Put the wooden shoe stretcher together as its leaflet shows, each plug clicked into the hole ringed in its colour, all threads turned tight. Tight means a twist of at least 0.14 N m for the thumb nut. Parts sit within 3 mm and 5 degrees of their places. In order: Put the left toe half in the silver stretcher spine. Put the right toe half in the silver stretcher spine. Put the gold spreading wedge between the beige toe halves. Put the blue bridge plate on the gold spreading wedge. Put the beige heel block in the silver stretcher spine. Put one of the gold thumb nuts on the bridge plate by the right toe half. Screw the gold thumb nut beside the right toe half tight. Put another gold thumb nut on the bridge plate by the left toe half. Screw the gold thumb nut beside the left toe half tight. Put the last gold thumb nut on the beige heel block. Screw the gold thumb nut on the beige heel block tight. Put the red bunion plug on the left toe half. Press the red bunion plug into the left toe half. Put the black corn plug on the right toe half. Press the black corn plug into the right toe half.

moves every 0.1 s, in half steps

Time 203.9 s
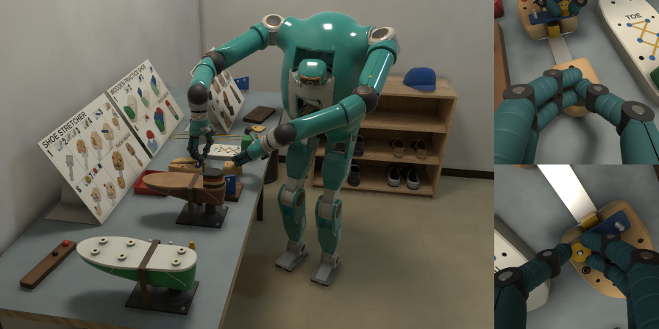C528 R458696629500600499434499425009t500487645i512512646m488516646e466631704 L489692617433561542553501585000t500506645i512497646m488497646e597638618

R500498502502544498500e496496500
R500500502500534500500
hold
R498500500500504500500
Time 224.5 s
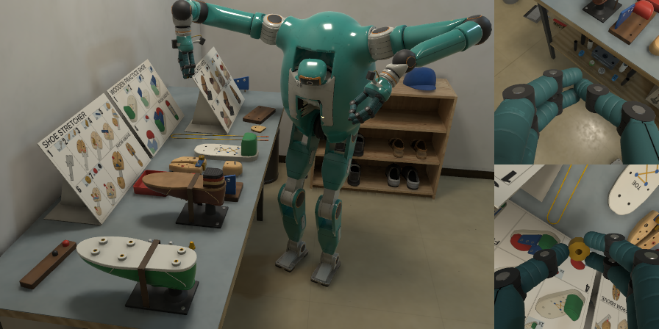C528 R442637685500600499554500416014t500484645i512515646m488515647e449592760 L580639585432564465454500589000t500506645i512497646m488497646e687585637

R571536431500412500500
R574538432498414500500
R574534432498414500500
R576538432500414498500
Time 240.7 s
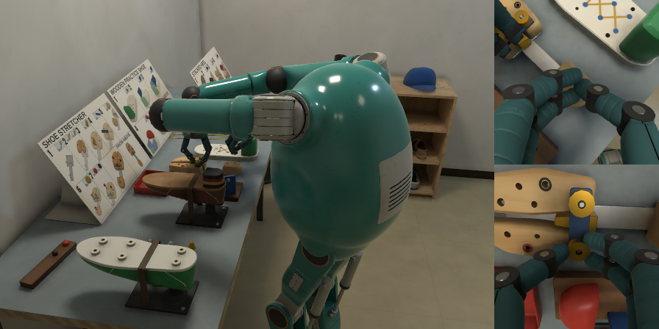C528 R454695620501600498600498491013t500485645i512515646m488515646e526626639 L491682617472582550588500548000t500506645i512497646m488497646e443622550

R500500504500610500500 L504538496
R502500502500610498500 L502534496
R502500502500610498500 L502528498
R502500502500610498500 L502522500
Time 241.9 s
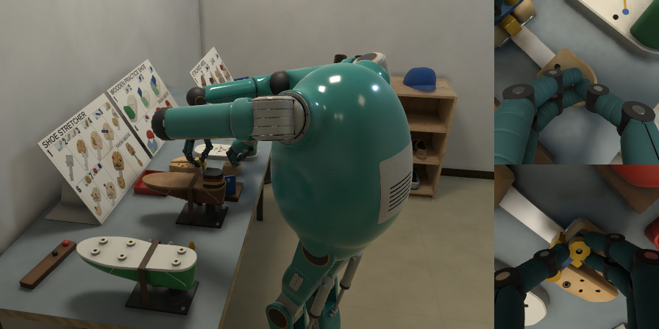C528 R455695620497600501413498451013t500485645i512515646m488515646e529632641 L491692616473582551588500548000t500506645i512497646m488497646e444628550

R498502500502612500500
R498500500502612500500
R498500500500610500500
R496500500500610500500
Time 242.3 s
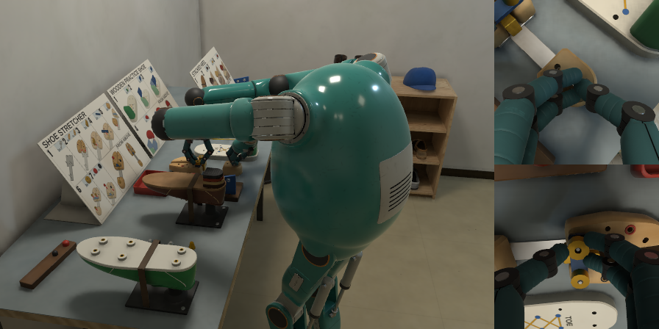C528 R455695620498600503405498530013t500484645i512515646m488513646e528635638 L491692616473582551588500548000t500506645i512497646m488497646e444628550

R496500500500612498500t500505499m500498499e493504487
R496500500500612500500
R496500500500610500500
R496500502500610500500
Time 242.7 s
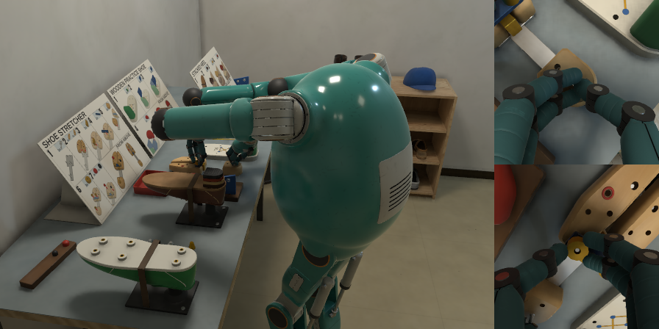C528 R455695619501600503457498590013t500483646i512514646m488513645e527636635 L491692616473582551588500548000t500506645i512497646m488497646e444629550

R494502503502610498500
R494502503502612498500e495502486
R496500504500612500500
R496500504500610500500
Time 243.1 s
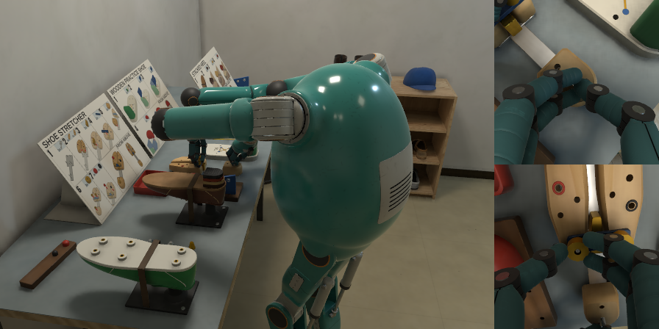C528 R455695619503600501537498593013t500483646i512514646m488514646e527638633 L491692616473582551588500548000t500506645i512497646m488497646e444629550

R496500504500610500500
R496500504502604500500
R498500504502566500500
R498500502500524500500
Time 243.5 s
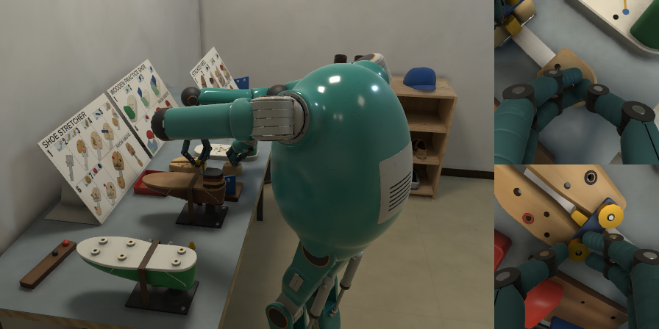C528 R454695620503600499587498549013t500484646i512514646m488515646e527641631 L491692616473582551588500548000t500506645i512497646m488497646e444629550

R500500502500504500500
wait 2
Rt500504498i500499500m500497499
Rt500501500i500499500m500499500
Rt500499500i500501500m500501500
Rt500498500i500503500m500502500
R498502500t500497500i500504500m500504500
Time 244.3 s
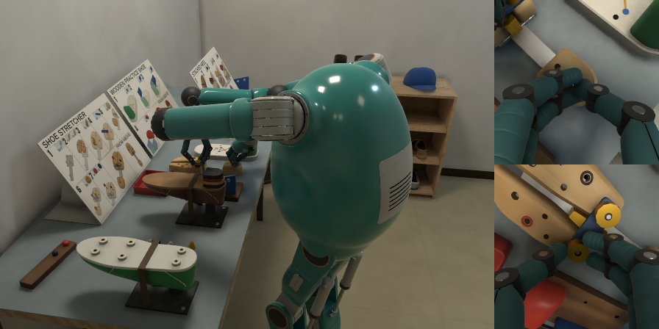C528 R454695620503600499588498547016t500482646i512514646m488517646e527641631 L491692616473582551588500548000t500506645i512497646m488497646e444629550

Rt500496500i500505500m500504500
Ri500503500
Ri500503500m500501500
R500498500500492500500
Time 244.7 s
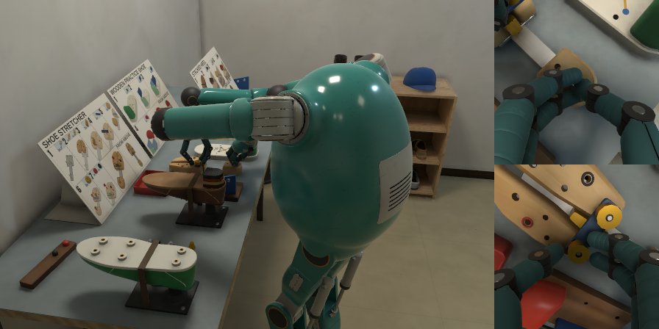C528 R454695620503600499588498547023t500479646i512518646m488520646e527641631 L491692616473582551588500548000t500506645i512497646m488497646e444629550

R502498498500458500500i500502501
R502498498500420502500m500501501e501486510
R502498498500400504500
R502496500500396502500
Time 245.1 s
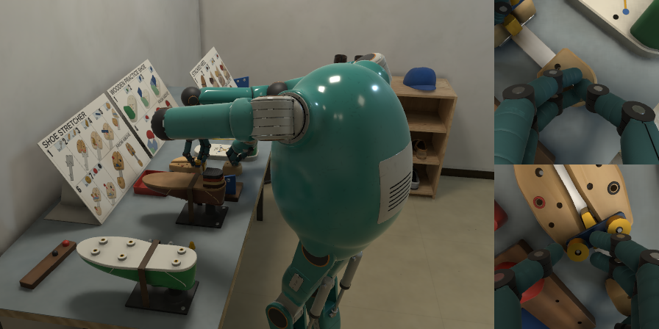C528 R454694620502600501555498584025t500478646i512521647m488521647e527639633 L491692616473582551588500548000t500506645i512497646m488497646e444628550

R504498500500398502500
R502496500498398502500
R502498502498396502500
R502496502498396502500e502486518
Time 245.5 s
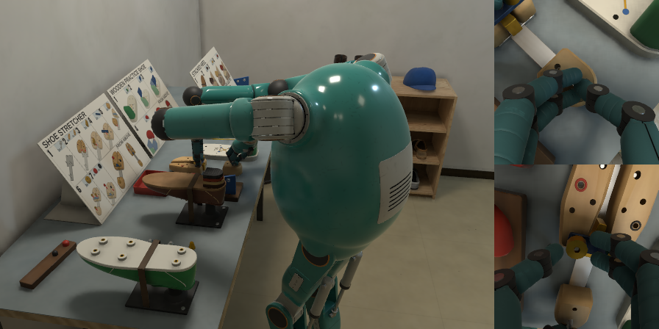C528 R455694620501600501491499600025t500478646i512521647m488521647e528637635 L491692616473582551588500548000t500506645i512497646m488497646e444628550

R500498502498398502500
R500500502500398500500
R500500500500396500500
R500498502500396500500
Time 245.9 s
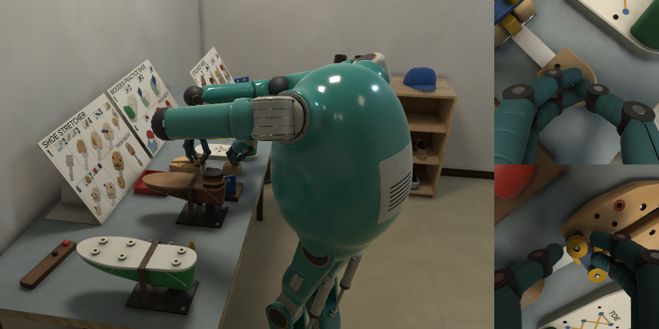C528 R455694620500600501418499558025t500478646i512521647m488521647e528635638 L491692616473582551588500548000t500506645i512497646m488497646e444629550

R500500502500396500500
R500500502500396500500e499486510
R500500502498398502500
R498500502498398500500
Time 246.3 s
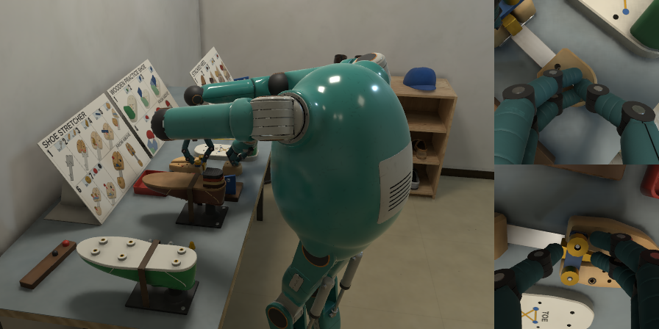C528 R455694620499600501400499494025t500478646i512521647m488521647e528632640 L491692616473582551588500548000t500506645i512497646m488497646e444629550

R498500500500396500500
R498500500500396502500
R500500500500396502500e498486502
R498500502500396500500
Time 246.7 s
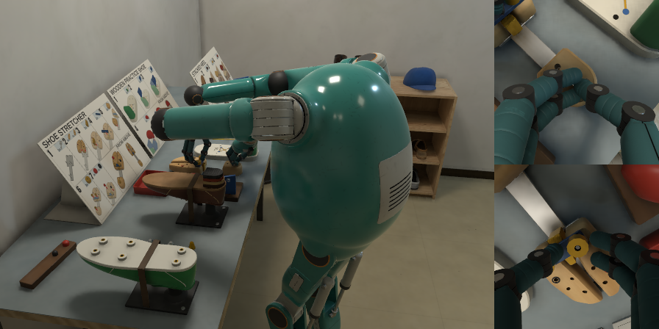C528 R455694620499600500432499427025t500478646i512521647m488521647e528630640 L491692616473582551588500548000t500506645i512497646m488497646e444629550

R498500500500398500500
R500504498500398500500
R498502498500396500500
R498502500500396500500
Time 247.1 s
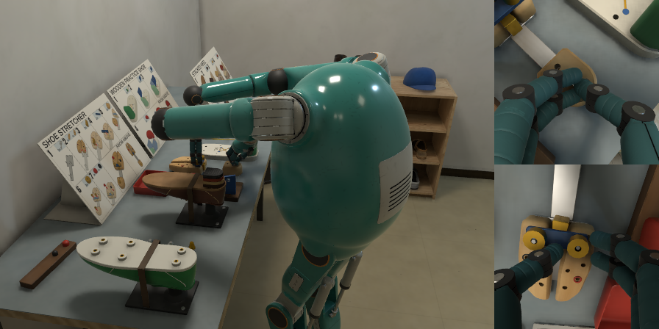C528 R455694620499600500502500400025t500478646i512521647m488521647e527628639 L491692616473582551588500548000t500506645i512497646m488497646e444628550

R498502498500396502500
R500502500498396502500e498490504
R500502500500396500500
R500504500500398500500
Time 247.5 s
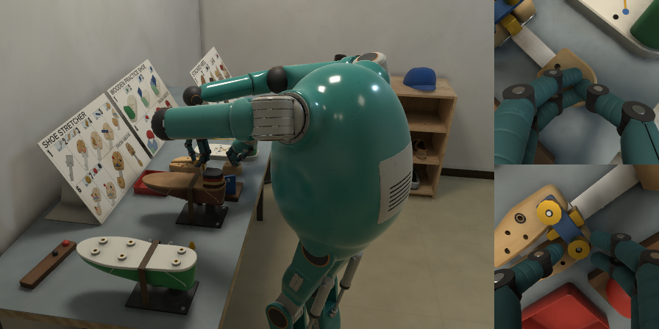C528 R454694620500600500577500436025t500478646i512521647m488521647e527627639 L491692616473582551588500548000t500506645i512497646m488497646e444628550

R500504496500396500500
R500502498500404502500
R500500500500438502500
hold
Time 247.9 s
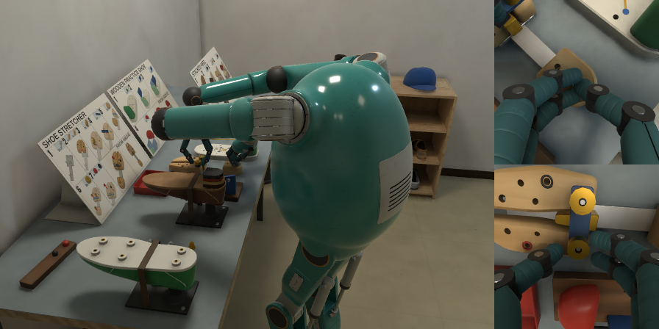C528 R454695620500600500600500495025t500478646i512521647m488521647e526627639 L491692616473582551588500548000t500506645i512497646m488497646e444628550

hold
hold
Rt500506500i500495500m500494500
R498500502
Rt500506500i500495500m500494500
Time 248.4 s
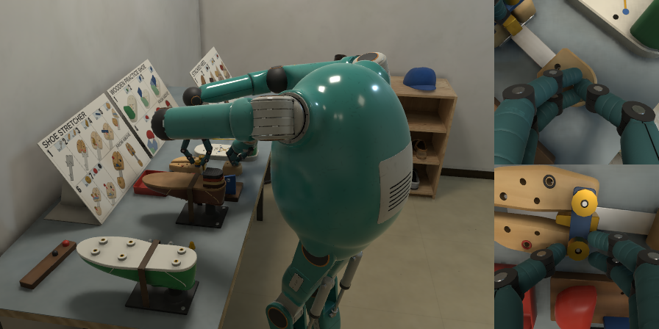C528 R454695620500600500600500497021t500481646i512519647m488519647e526627639 L491692616473582551588500548000t500506645i512497646m488497646e444628550

R500500500500508500500t500505500i500495500m500494500
R500500500500544498500t500504498i500498499m500497498
R500500502500586498500t500507497i500496498m500495497e500498500
R500500502500606500500t500510495i500494497m500493496
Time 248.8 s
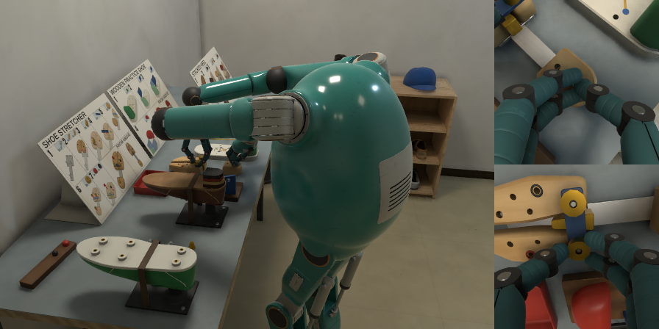C528 R454695620500600500594500465014t500484646i512515646m488515647e526627639 L491692616473582551588500548000t500506645i512497646m488497646e444629550

R500500502500610500500
R500500502500610500500t500510496i500493498m500492498
R500498500500610500500
R500498500500612498500
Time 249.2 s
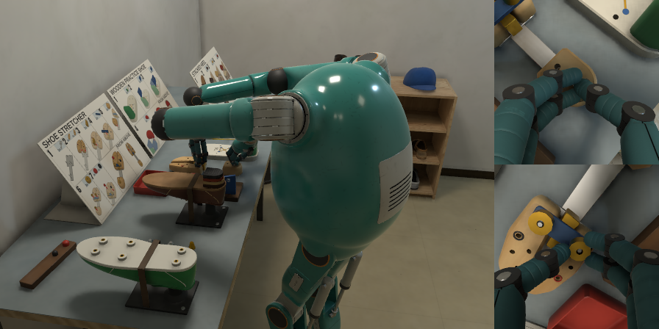C528 R454695620499600500539500408012t500486645i512515646m488515647e527628639 L491692616473582551588500548000t500506645i512497646m488497646e444629550

R500500500500612498500e500502500
R498500500500610500500
R498498500500610500500
R498498502500610500500
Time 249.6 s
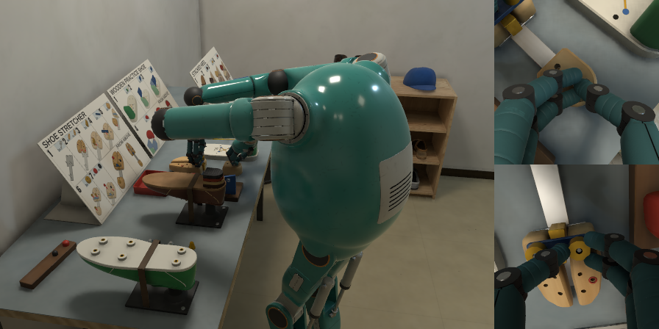C528 R455695620499600500459500409012t500485645i512515647m488514647e527630640 L491692616472582551588500548000t500506645i512497646m488497646e444629550

R498500500500610500500
R498500500500610500500
R498500500500610500500
R498500500500612498500e500504496
